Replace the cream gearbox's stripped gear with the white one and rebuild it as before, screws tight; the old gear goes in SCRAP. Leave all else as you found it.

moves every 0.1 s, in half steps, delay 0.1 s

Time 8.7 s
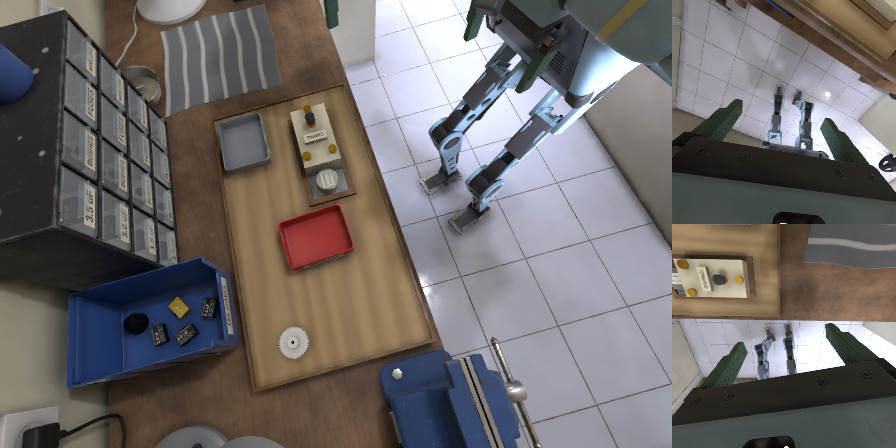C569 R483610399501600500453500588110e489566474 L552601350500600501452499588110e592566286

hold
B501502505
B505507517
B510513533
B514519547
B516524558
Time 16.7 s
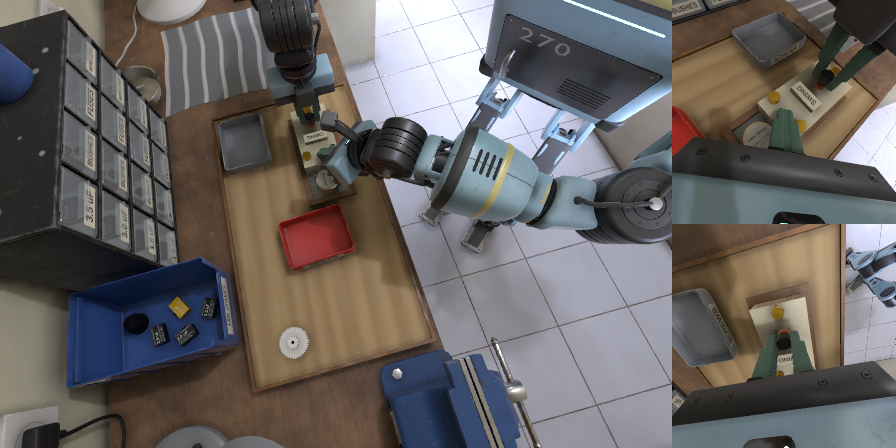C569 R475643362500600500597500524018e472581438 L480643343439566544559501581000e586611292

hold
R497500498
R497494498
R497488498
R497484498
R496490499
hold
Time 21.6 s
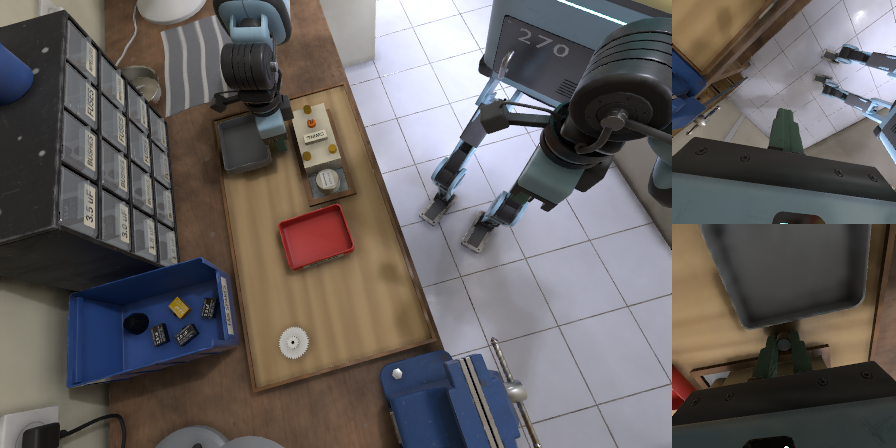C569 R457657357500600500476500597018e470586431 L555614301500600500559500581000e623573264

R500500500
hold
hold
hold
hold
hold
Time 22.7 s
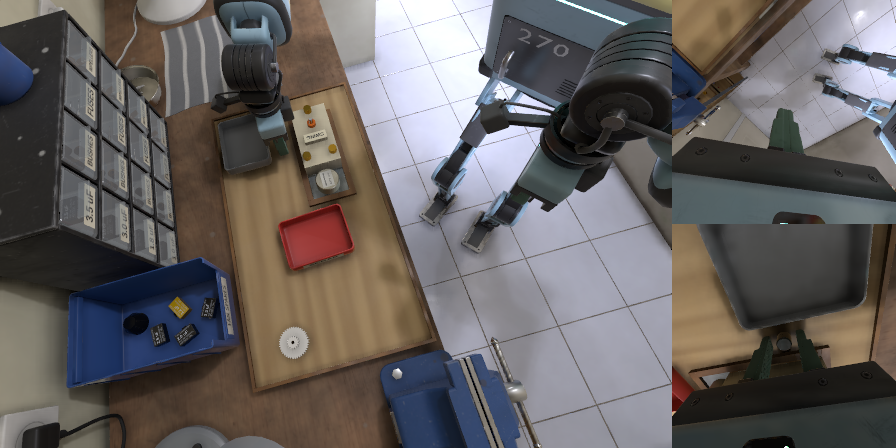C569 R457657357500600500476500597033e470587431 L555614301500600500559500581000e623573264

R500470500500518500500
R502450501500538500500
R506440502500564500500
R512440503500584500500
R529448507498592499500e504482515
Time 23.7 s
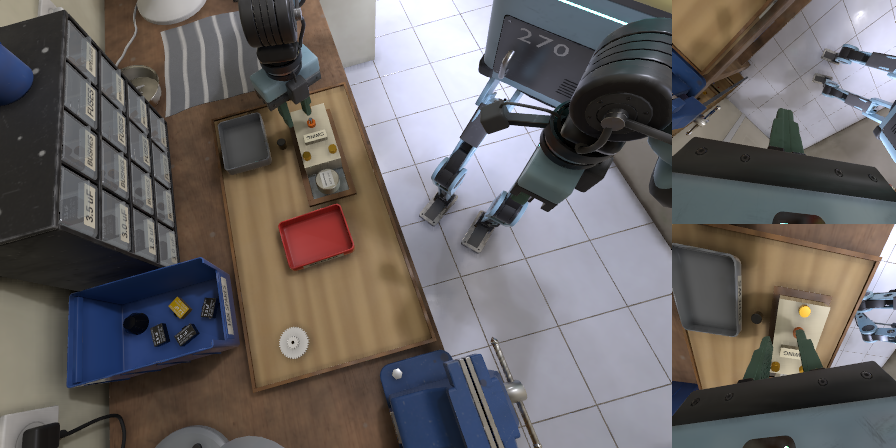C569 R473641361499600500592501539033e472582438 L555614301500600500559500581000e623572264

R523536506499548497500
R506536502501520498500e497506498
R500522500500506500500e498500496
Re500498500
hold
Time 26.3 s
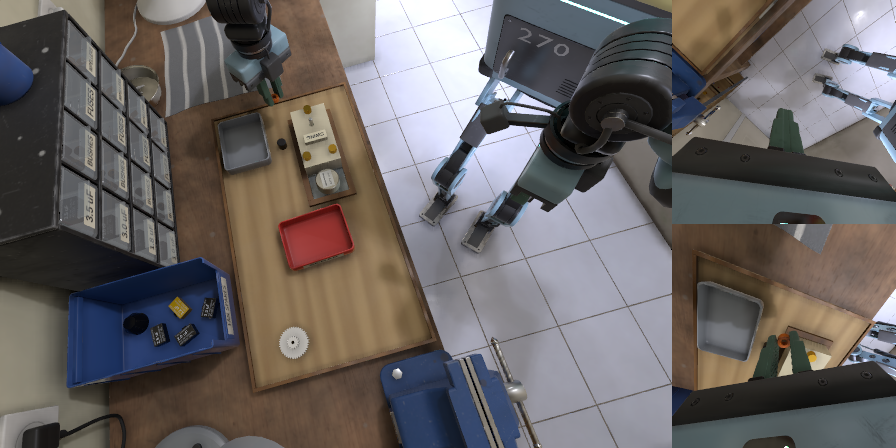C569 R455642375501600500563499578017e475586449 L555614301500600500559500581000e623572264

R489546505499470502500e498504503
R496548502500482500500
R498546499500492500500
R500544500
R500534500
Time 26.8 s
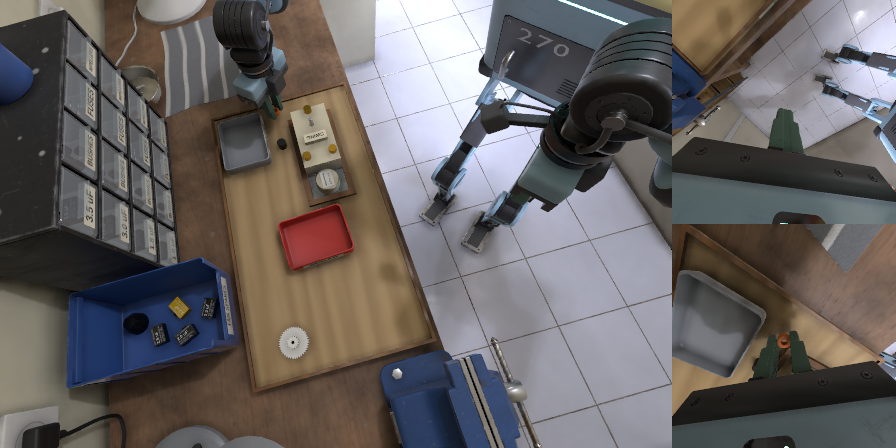C569 R453655375500600500550500587017e475588448 L555614301500600500559500581000e623573264

R500516500500500500500
hold
hold
R500502500
R500506500
R500510500
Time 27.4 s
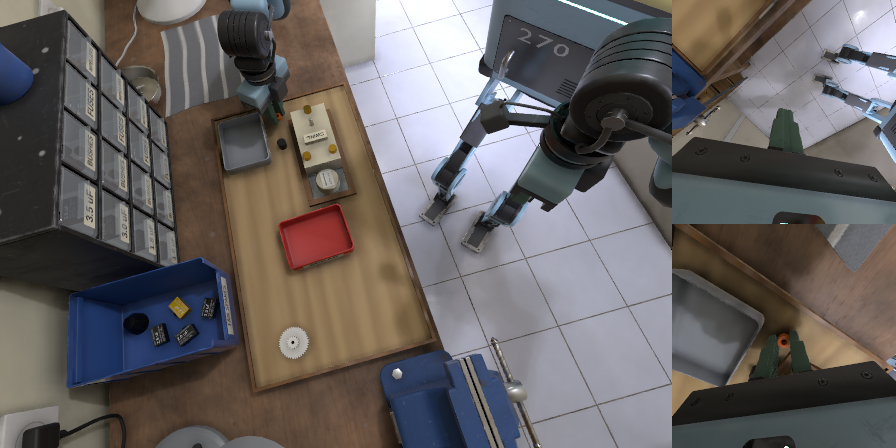C569 R453657375500600500550500587017e475589448 L555614301500600500559500581000e623573264

R500510500
R500506500
R500500500
hold
hold
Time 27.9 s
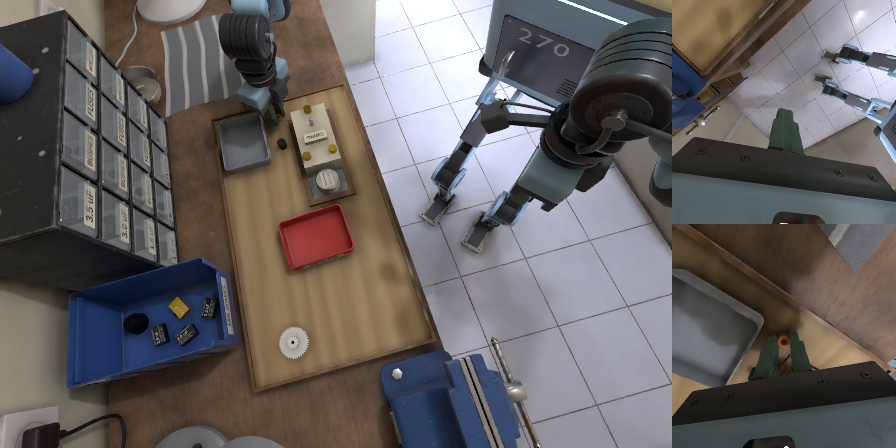C569 R453658375500600500550500587017e475589448 L555614301500600500559500581000e623573264

hold
hold
hold
R500500500500500500514
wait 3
R500494500500506500500
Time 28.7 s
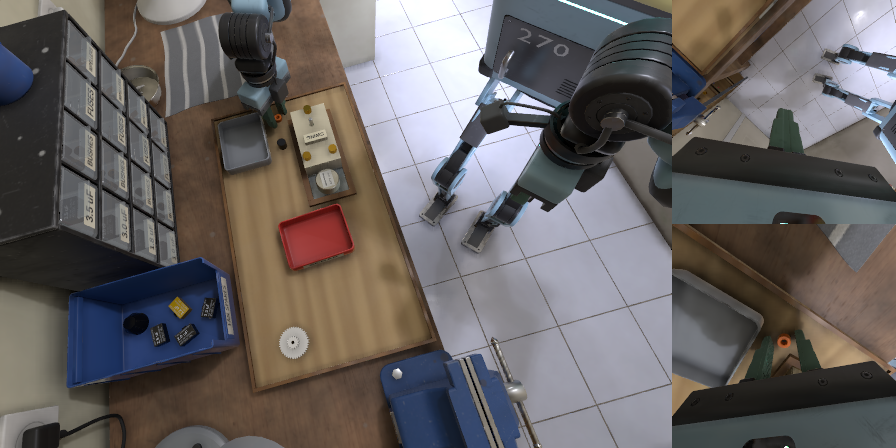C569 R453658375500600500550500587031e475589448 L555614301500600500559500581000e623573264

R500482500500520500500
R500472500500542500500
R500470500500570500500
R502470501500590500500
R502470501498600499500
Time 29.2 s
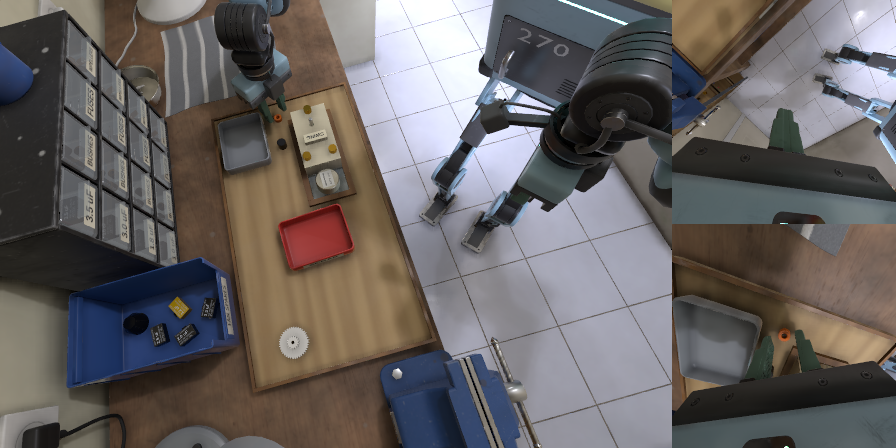C569 R454651375500600500586500551031e475588449 L555614301500600500559500581000e623573264

R503470499498606499500e499490502
R507468497500608500500e500488500
R512470496500608500500e500490500
R518474495498608499500
R521478495498608499500
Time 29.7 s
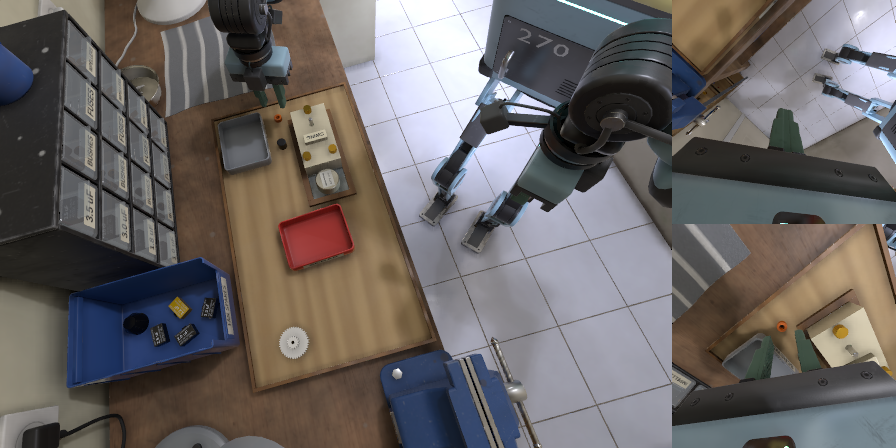C569 R455643375500600500593500463031e475586449 L555614301500600500559500581000e623572264

R525484495499606497500
R528488495499602497500
R529492493500602500500e498494496
R529498493500604500500e498492496
R530500491498604499500e498496496
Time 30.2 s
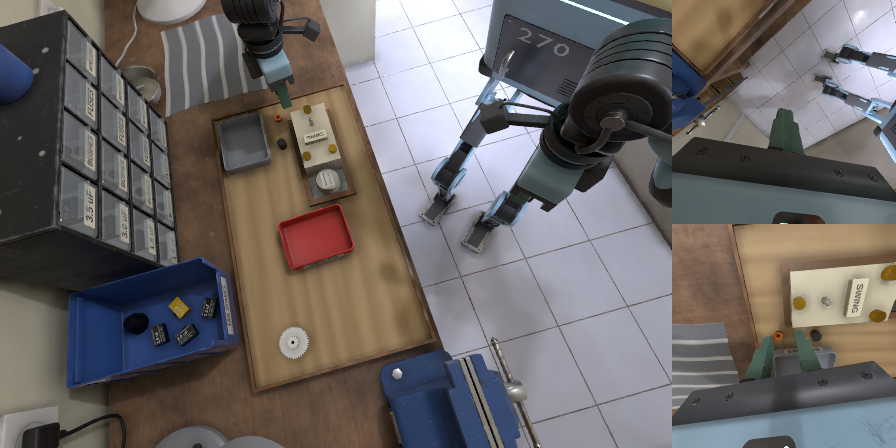C569 R464640373500600500510500400031e475585449 L555613301500600500559500581000e623572265

R529502493499602497500e498498496
R529502493498602499500e497498493
R529506493498604499500e497498493
R526514494499606497500e497500493
R521520495499602497500e497502493
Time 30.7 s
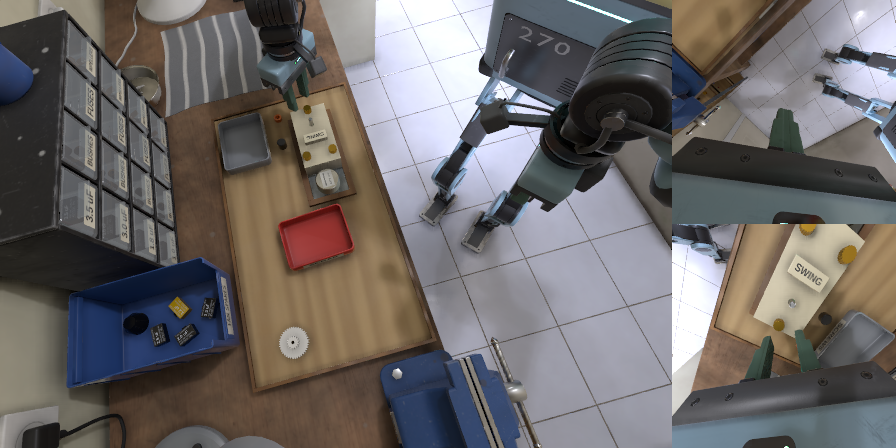C569 R471641371500600500423500437031e475585448 L555614301500600500559500581000e623572265

R511526498500568500500e496504495
R503524499500530500500e497506501
R500514500500510500500e499504502
Re498500499
hold
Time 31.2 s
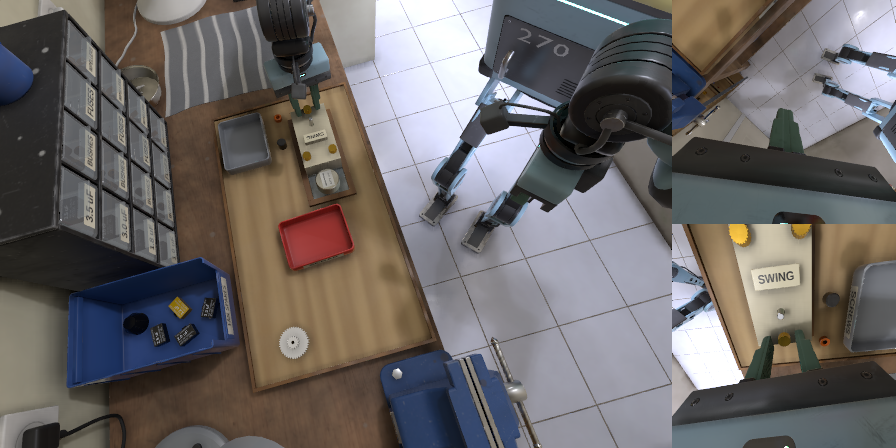C569 R473646371500600500406500465031e475586447 L555614301500600500559500581000e623572264

hold
R499500497
hold
hold
hold
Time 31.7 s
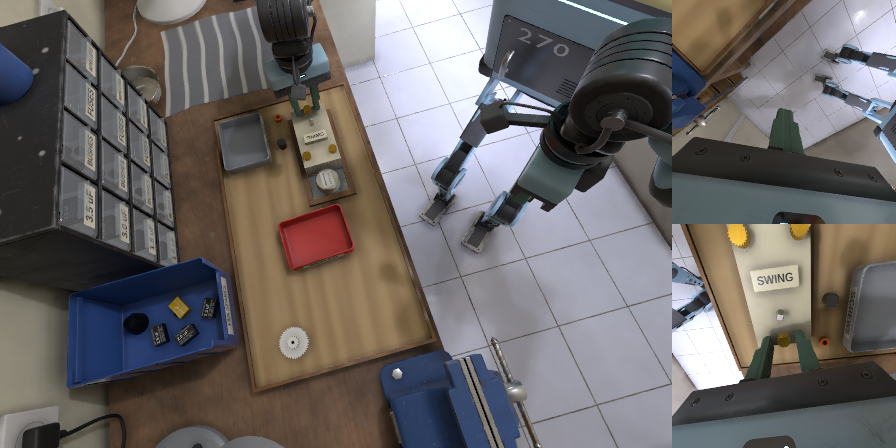C569 R473646370500600500406500465031e475586447 L555614301500600500559500581000e623572264

R500500500500500500469
hold
hold
hold
R500502500500472500500
R500500500500426500500
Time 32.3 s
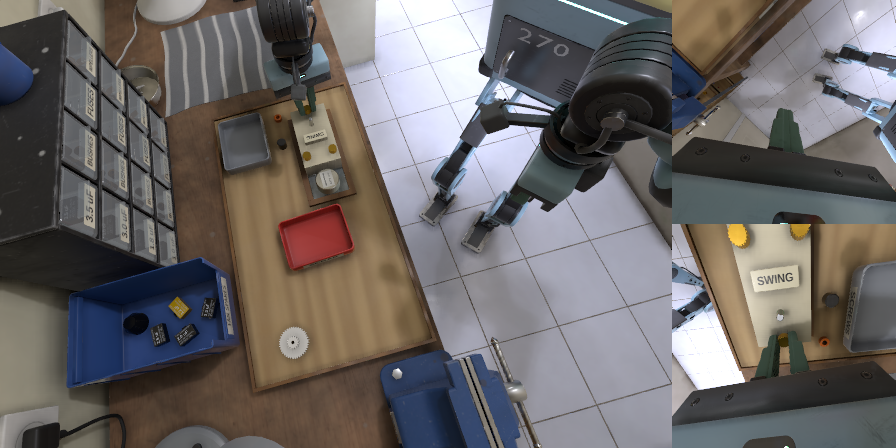C569 R473646370500600500407500462014e475586447 L555614301500600500559500581000e623572264

R500500500500394500500
R500500500502384501500e497496501
R500500500502384501500
R498500499502384501500
R498500499502384501500
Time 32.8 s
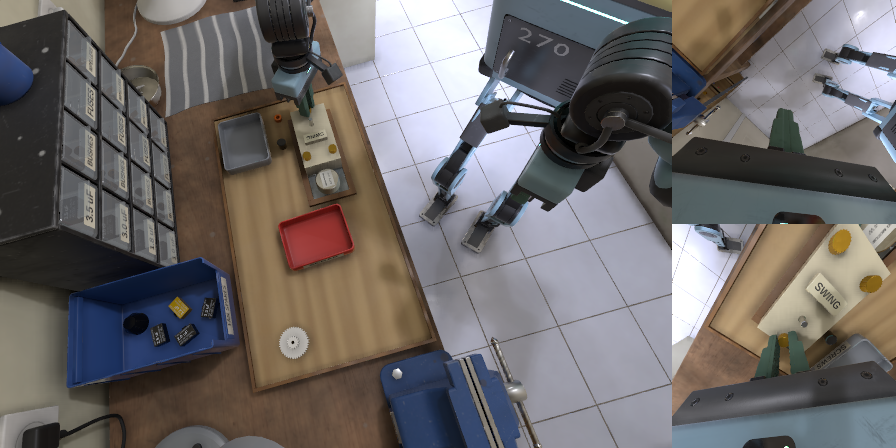C569 R473646370500600500482500402014e474586447 L555614301500600500559500581000e623572264

R498500499501382503500e497496501
R498500499499382502500
R498500499502382501500
R498500499502384501500
R498500499499384502500e497498501
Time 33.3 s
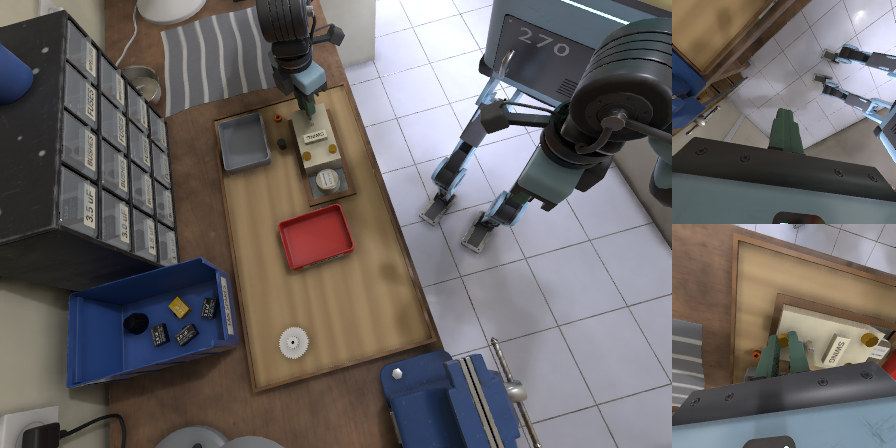C569 R473646370500600501586500450014e474586447 L555614301500600500559500581000e623572264

R498502499499384502500
R498500499501382503500
R499500497501382503500
R499500497501384503500e497496501
R499500497501384503500
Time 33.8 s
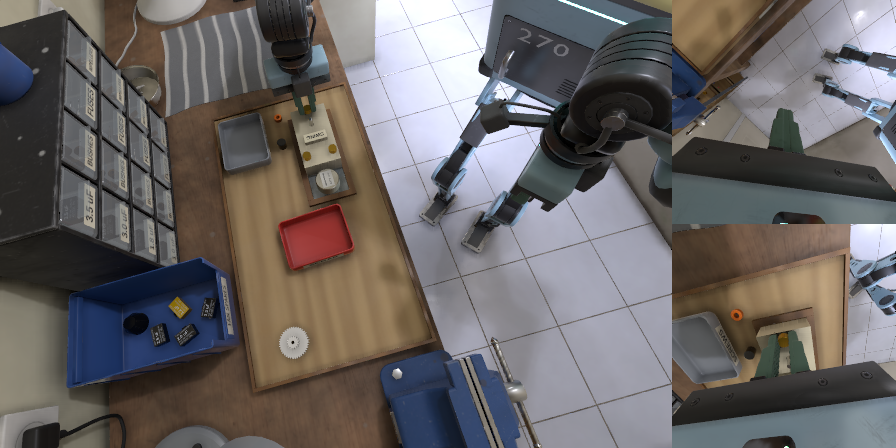C569 R473646370500600500584500555014e474586447 L555614301500600500559500581000e623572264

R499500497499382502500
R501500498500382500500
R501500498499382502500e498498499
R501500498499382502500
R501500498501382503500
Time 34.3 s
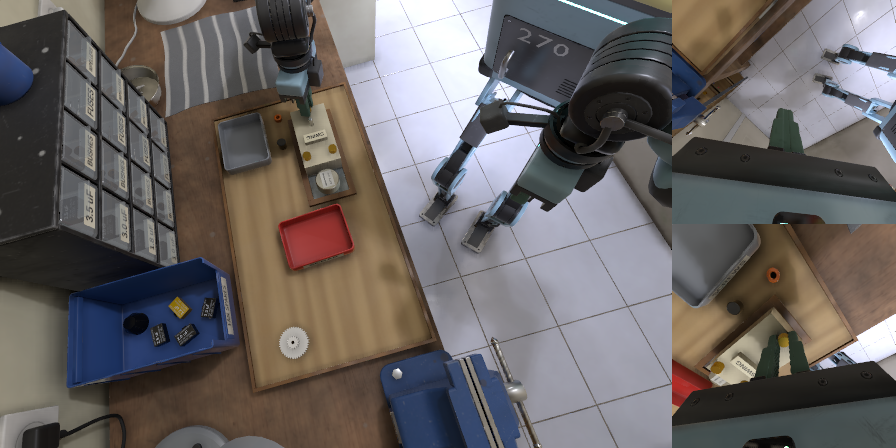C569 R473646370500600500488500599014e475586447 L555614301500600500559500581000e623573264

R501500498502384501500
R500500500502384501500e498498499
R500500500502382501500
R500500500502382501500
R500502500502410501500
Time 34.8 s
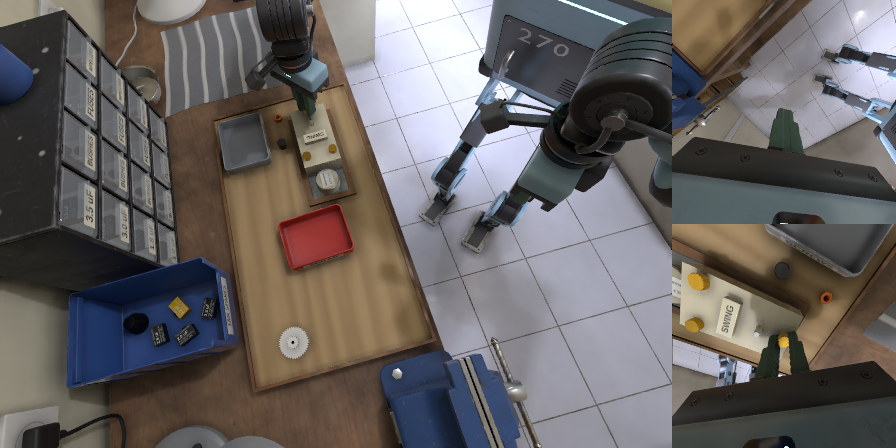C569 R473646370500600500405501533014e475587447 L555614301500600500559500581000e623572264

R500502500502458501500
hold
R500502500500498500500
hold
hold
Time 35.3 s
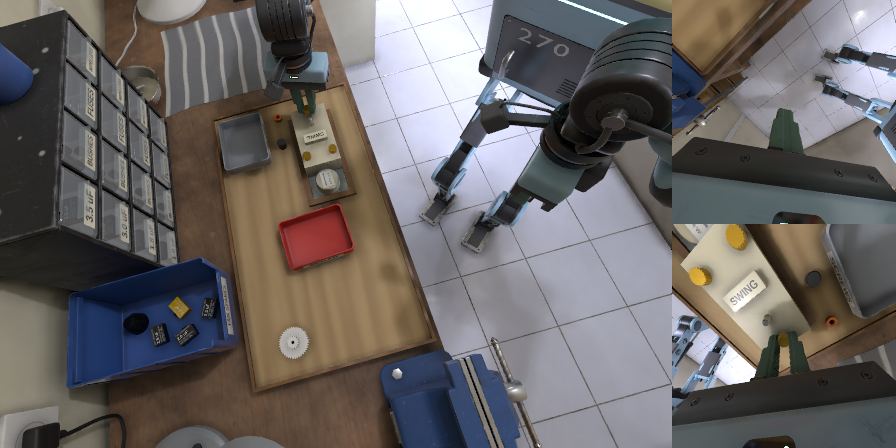C569 R473646370500600500401500514014e474587447 L555614301500600500559500581000e623573264

R500502500500548500510e498494499
R500502500500596500508
R500500500498612499500
R500500500498612499500
R500500500500612500500e497494501
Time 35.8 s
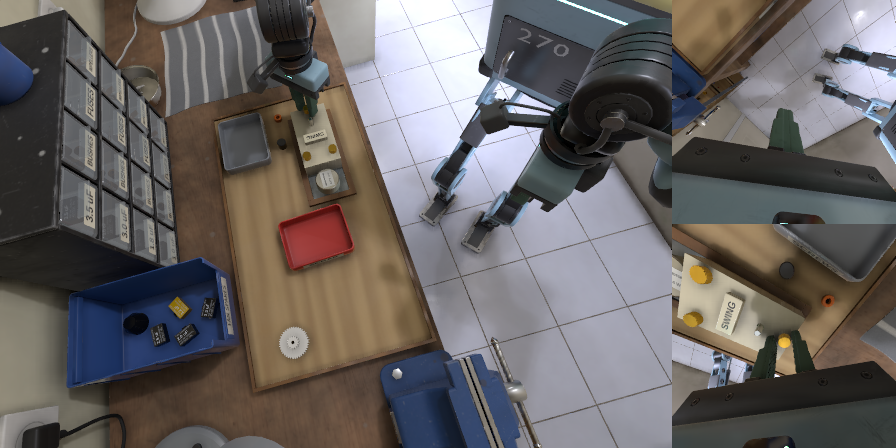C569 R473646370500600500439500580022e475587447 L555614301500600500559500581000e623573264

R500500500500614500500
R498498499498614499500
R500500500498612499500
R500500500498612499500e499498502
R500500500498612499500
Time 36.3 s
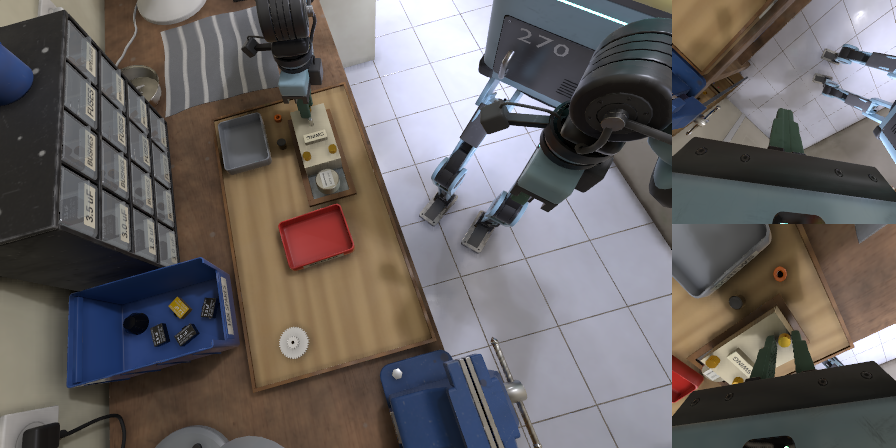C569 R473646370500600500541500591022e475587447 L555614301500600500559500581000e623573264

R500500500500612500500
R500500500500612500500e498498496
R500500500498612499500
R500500500498612499500
R500500500498612499500e497494501
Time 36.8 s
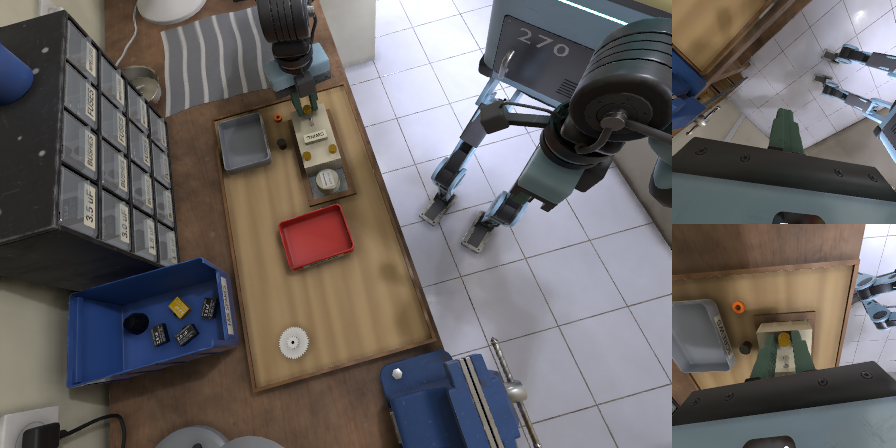C569 R473646370500600500598500518022e474587447 L555614301500600500559500581000e623572264

R500500500498612499500
R500500500498612499500
R500500500501614498500
R500500500501614498500e497496498
R500500500498612499500
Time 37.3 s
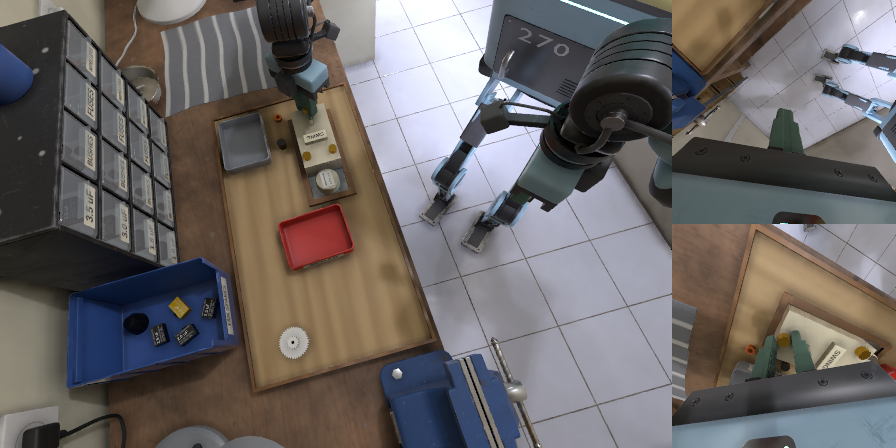C569 R473646370500600501555500416022e474586447 L555614301500600500559500581000e623572264

R500500500498612499500
R502500501500612500500
R500500500500612500500e498494499
R500500500498612499500
R500500500498612499500
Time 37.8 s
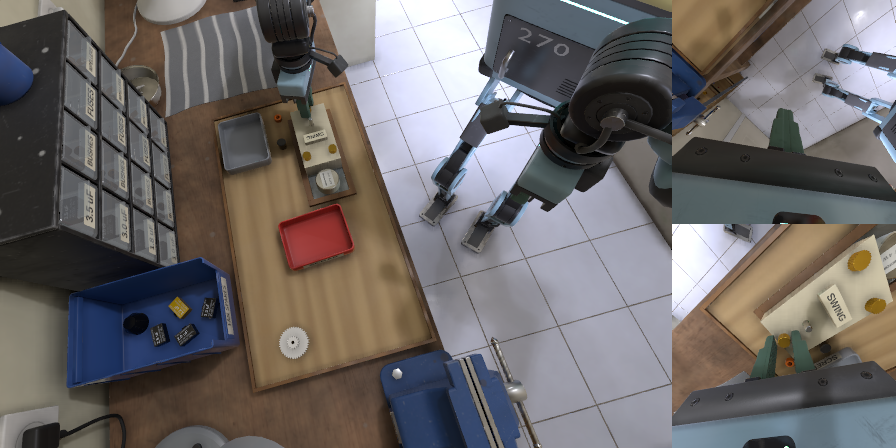C569 R473646370500600500453500412022e475586447 L555614301500600500559500581000e623572265

R500502500501612498500
R500500500501612498500e498496499
R500500500498578499500
R500498500498534499500
R500500500500508500500
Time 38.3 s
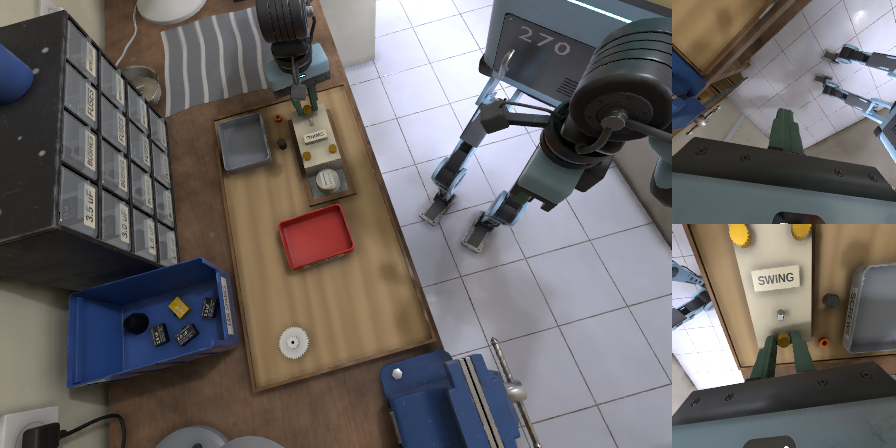C569 R473646370501600500404501471022e475586447 L555614301500600500559500581000e623572265

hold
R500500500500496500490
R500500500500464500500
R500500500502420501500
R500500500502396501496
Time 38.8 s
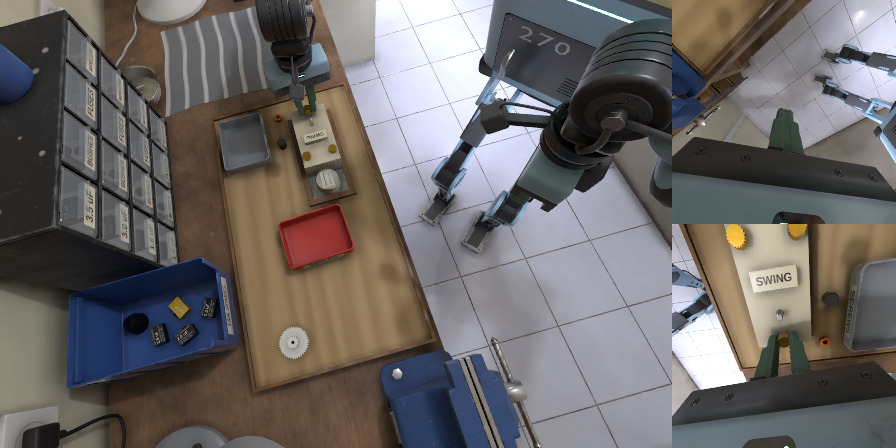C569 R473646370500600500417500444014e474586447 L555614301500600500559500581000e623572265

R500500500500390500500e500496500 Le498500499
R500500500500386500500
R500500500501386503500
R500500500501388503500
R500500500500388500500e500496500
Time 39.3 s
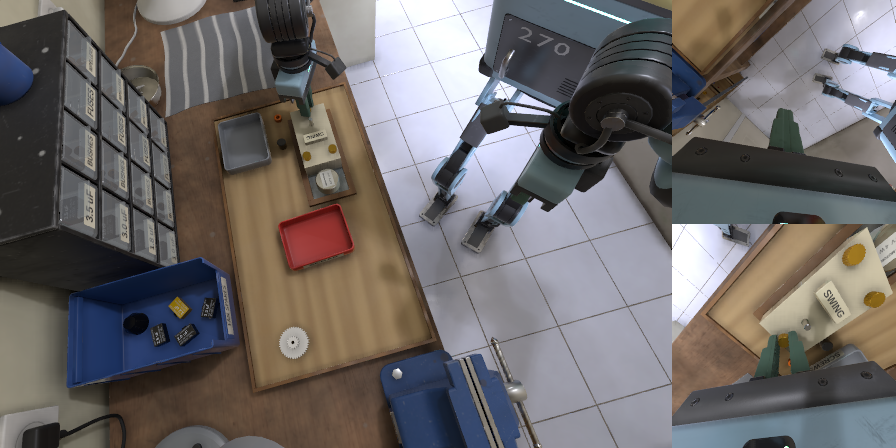C569 R473646370500600500498500400014e474586447 L555614301500600500559500581000e623572265

R500500500500388500500
R498500499502388501500
R498500499502388501500
R498500499499386502500
R498500499499388502500e499498502
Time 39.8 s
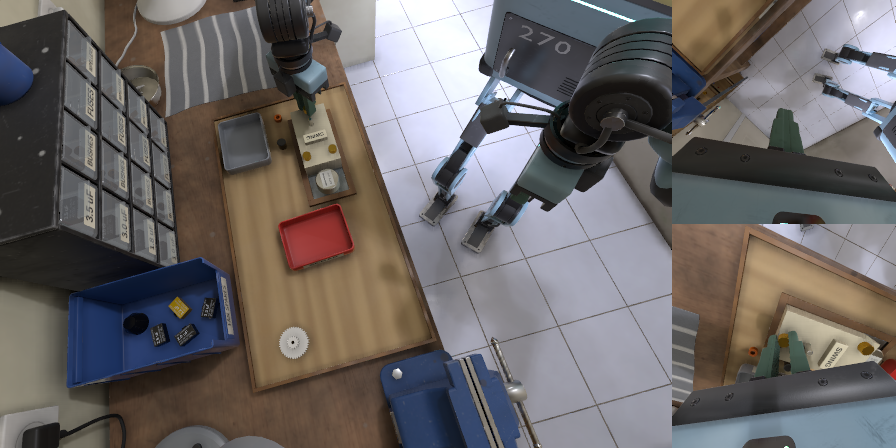C569 R473646370500600500591500460014e474587447 L555614301500600500559500581000e623572265

R501500498501388503500
R501500498502388501500
R501500498500388500500
R501500498500386500500e499498502
R501500498500386500500
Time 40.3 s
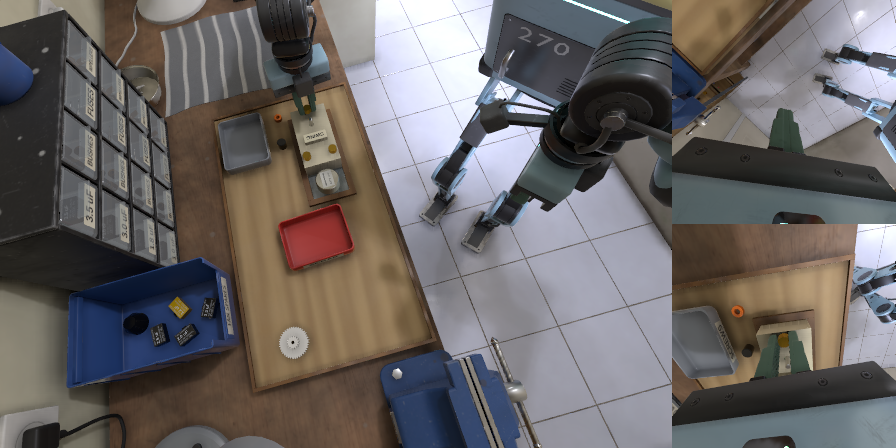C569 R473646370500600500579500561014e474586447 L555614301500600500559500581000e623572264

R501500498500388500500
R501500498502388501500e497498501
R501500498502388501500
R501500498500388500500
R501500498500388500500e499498502
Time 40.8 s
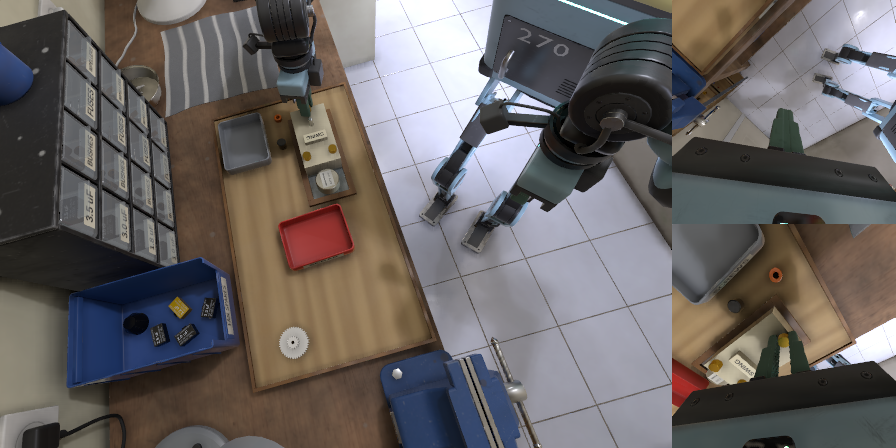C569 R473646370500600500485500599014e474587447 L555614301500600500559500581000e623572264

R501500498500386500500
R501500498500386500500
R500500500502388501500
R500500500501388503500e498498499
R500500500499408502500
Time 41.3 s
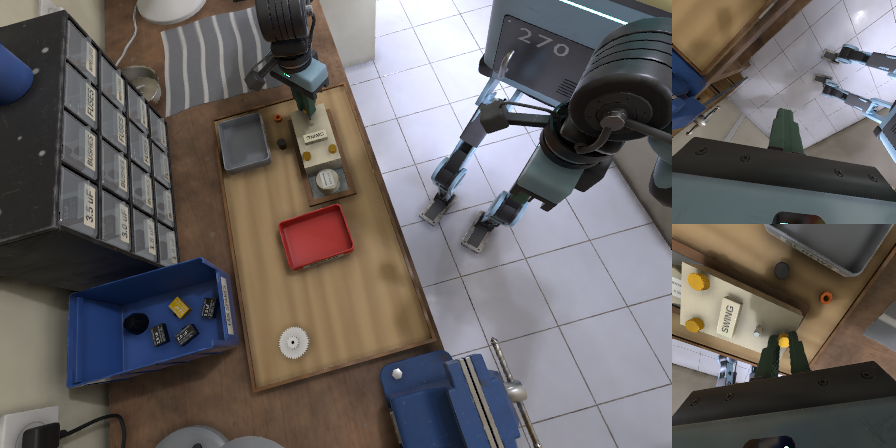C569 R473646370500600500406500534014e475587447 L555614301500600500559500581000e623572264

R500500500500454500500
hold
hold
R500500500500548500510
R500500500500594500507
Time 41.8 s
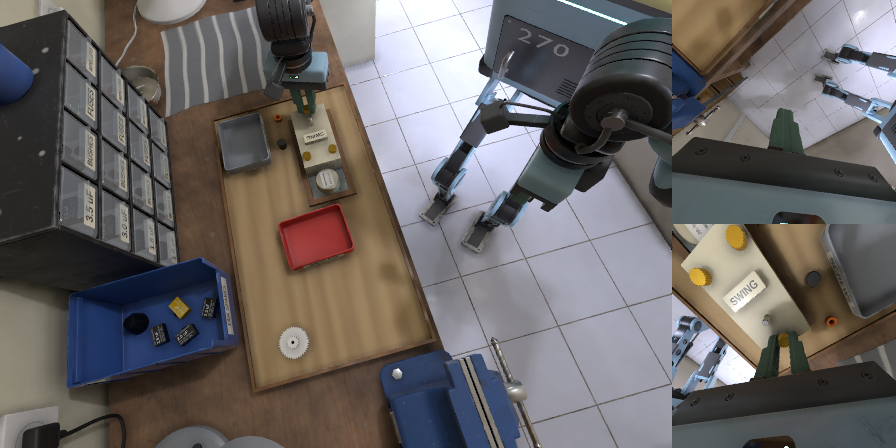C569 R473646370500600500404500529014e475587447 L555614301500600500559500581000e623572264

R500500500500610500500e497494501
R500500500498612499500
R500500500498612499500
R500500500498612499500
R500500500498614499500e498498499
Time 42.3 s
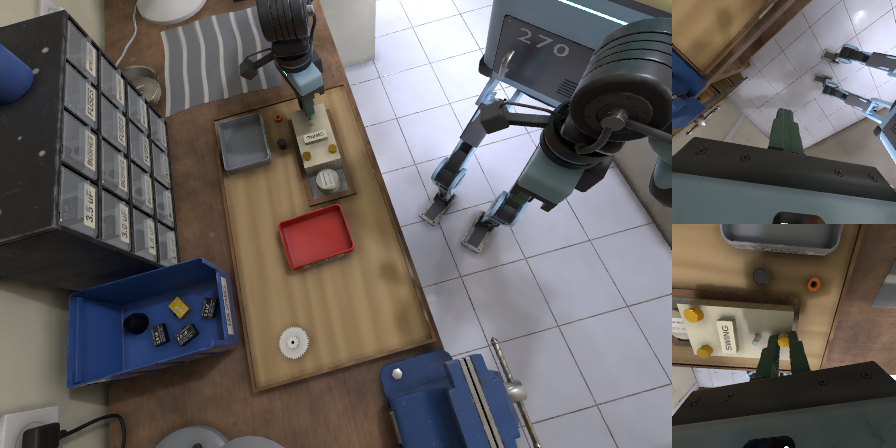C569 R473646370500600500478500598021e475587447 L555614301500600500559500581000e623572264

R500500500498614499500
R500500500498612499500
R500500500499612497500e498496499
R500500500499612497500
R500500500500612500500
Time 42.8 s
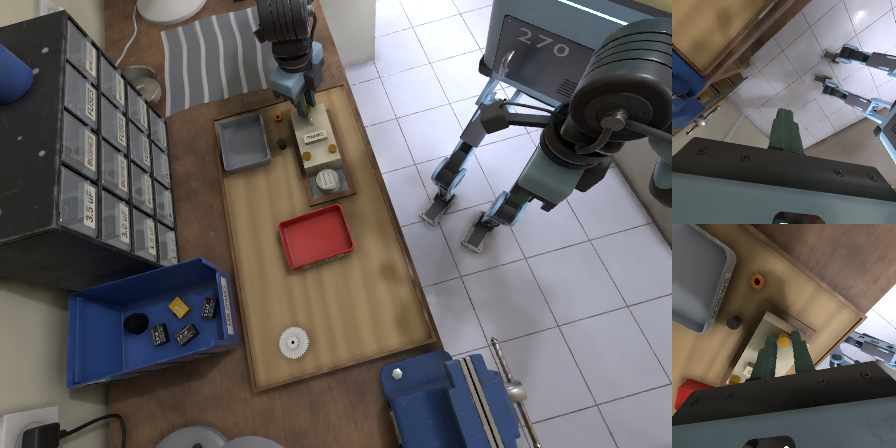C569 R473646370500600500575500566021e475586447 L555614301500600500559500581000e623572265

R502502501500614500500
R500500500498614499500e497496501
R500500500498612499500
R500498500500612500500
R500500500500612500500
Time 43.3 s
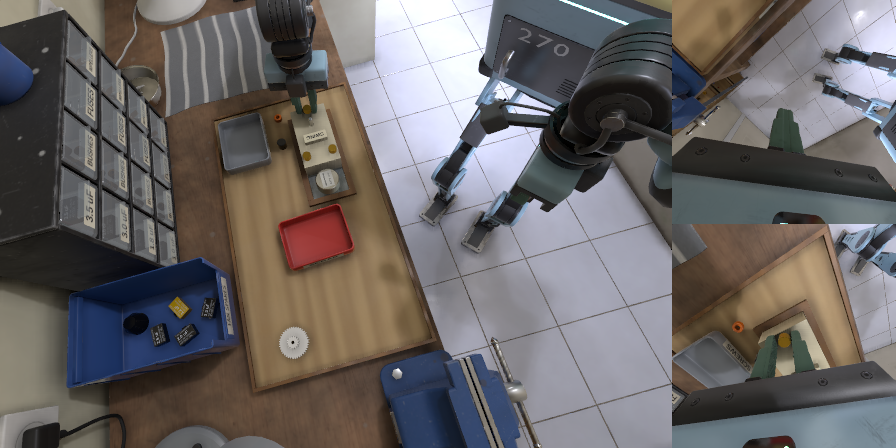C569 R473646370500600500594500465021e474586447 L555614301500600500559500581000e623572264

R500500500498612499500e498498499
R500500500498612499500
R500500500500612500500
R500500500500612500500e498496499
R500500500498612499500
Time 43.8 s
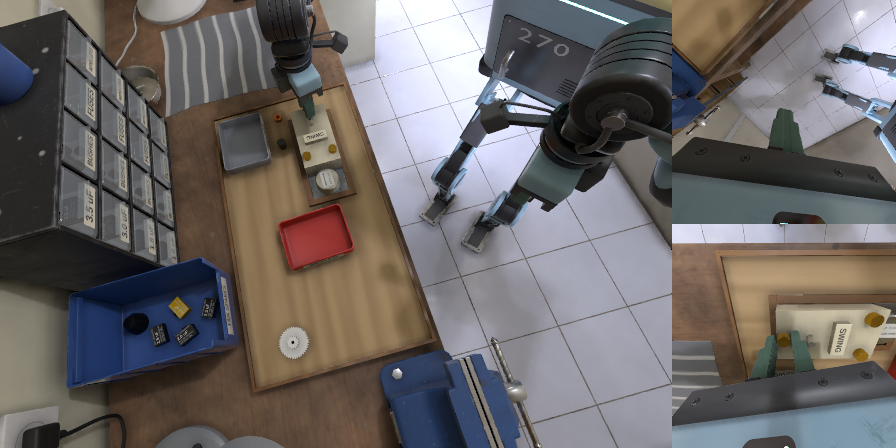C569 R473646370500600501525501403021e474586447 L555614301500600500559500581000e623572265

R500500500498612499500
R500502500499612497500
R500500500498612499500e498496499
R500500500500614500500
R500498500500612500500
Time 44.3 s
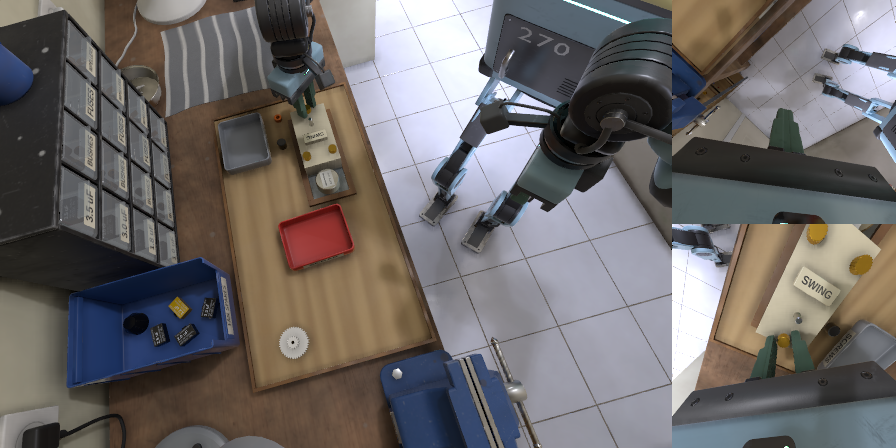C569 R473646370500600500420500440021e475586447 L555614301500600500559500581000e623572265

R500500500500578500500
R500500500498532499500
hold
hold
R500500500502452501490
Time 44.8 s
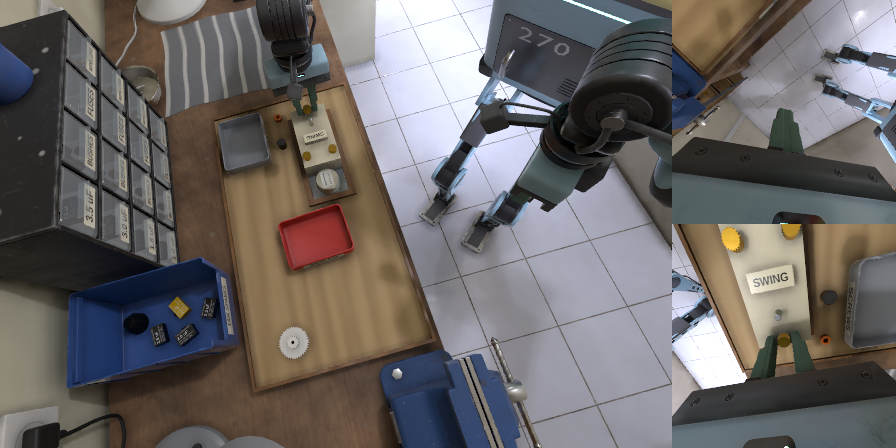C569 R473646370500600499404500471021e475586447 L555614301500600500559500581000e623572265

R500500500502404501500e498496496
R500500500502390501500
R500500500502388501500
R500500500502386501496
R500500500500388500500e498496499
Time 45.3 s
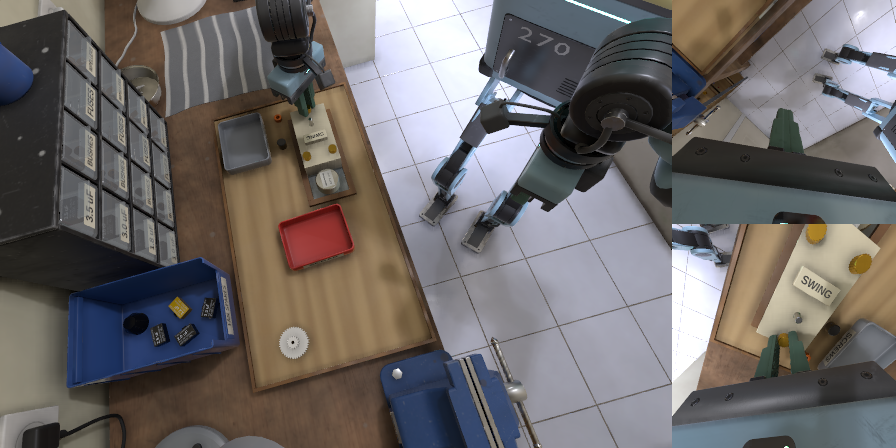C569 R473646370500600500472500404014e474586447 L555614301500600500559500581000e623572265

R500500500500388500500
R500500500502388501500
R500500500502388501500
R500500500500388500500e500496500
R500500500500388500500
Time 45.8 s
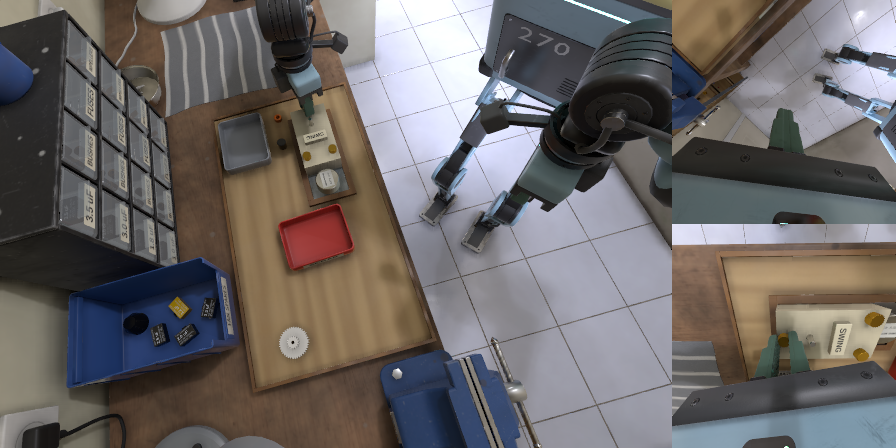C569 R473646370500600501563500422014e474586447 L555614301500600500559500581000e623572265

R500500500499386502500
R500500500501386503500
R500500500502388501500
R501500498502388501500e499496497 Le498500499
R501500498500388500500
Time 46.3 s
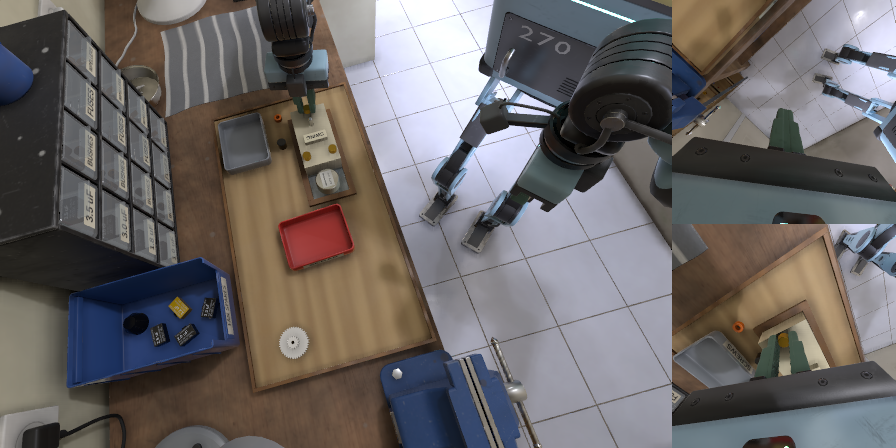C569 R473646370500600500596500528014e474586447 L555614301500600500559500581000e623572265

R501500498500388500500
R500500500500388500500
R501500498502386501500e499498502
R501500498502386501500
R501500498500388500500
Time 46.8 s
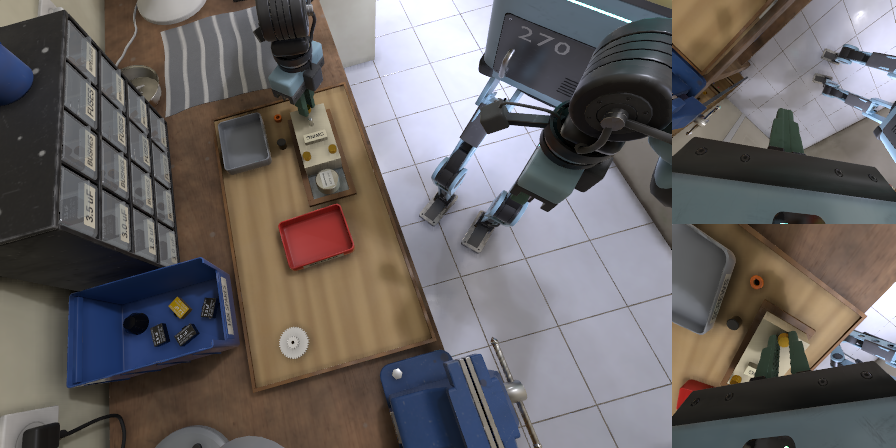C569 R473646370500600500532500595014e474586447 L555614301500600500559500581000e623572265

R501500498500388500500e499498502
R501500498500388500500
R500500500500388500500
R500500500502388501500
R500500500501386503500e498498499
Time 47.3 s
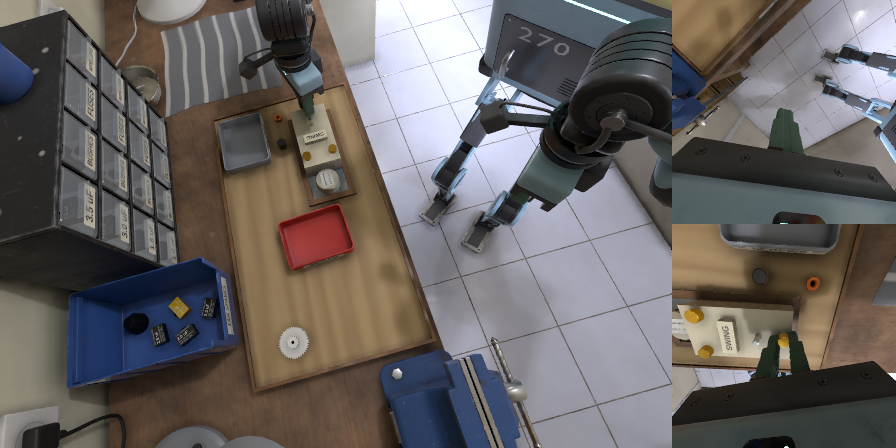C569 R473646370500600500432500574014e474587447 L555614301500600500559500581000e623572265

R501500498499388502500
R500500500500422500500
R500500500500468500500
hold
hold
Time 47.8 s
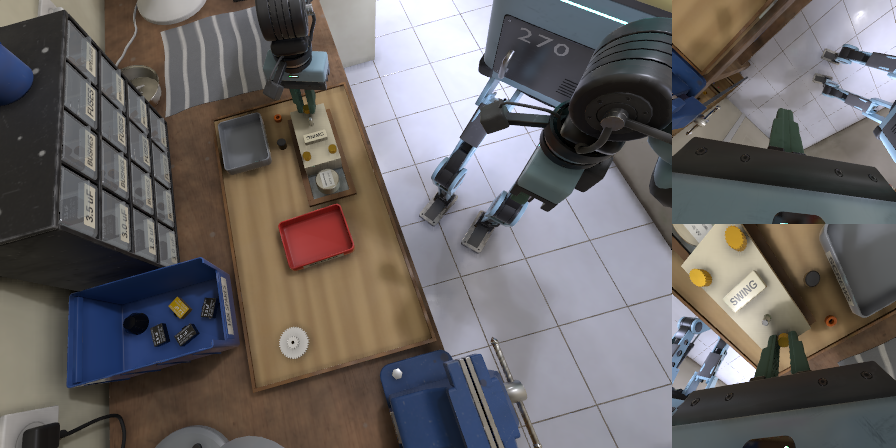C569 R473646370500600499401500515014e475587447 L555614301500600500559500581000e623572264

R500500500500548500510
R500500500500596500508e497494498
R500500500500610500500
R500500500498612499500
R500500500498612499500
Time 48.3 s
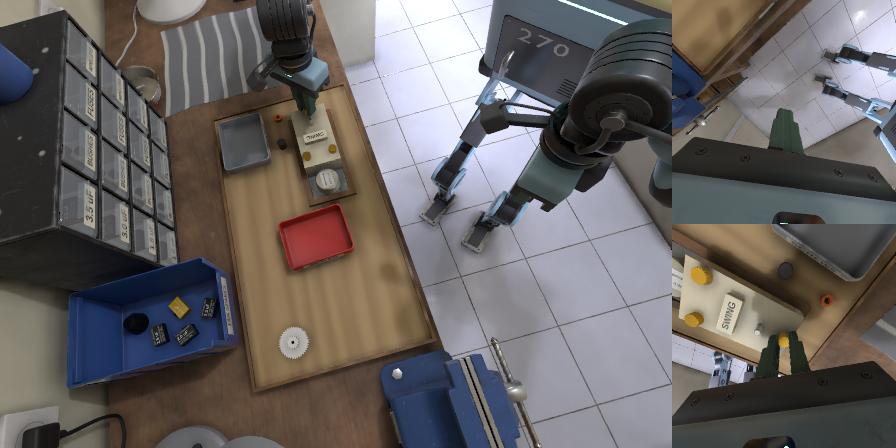C569 R473645370500600500440500580022e475587447 L555614301500600500559500581000e623572264

R500500500498612499500e498496499
R500500500498614499500
R500500500498612499500
R500502500501612498500
R500500500501612498500e497496498
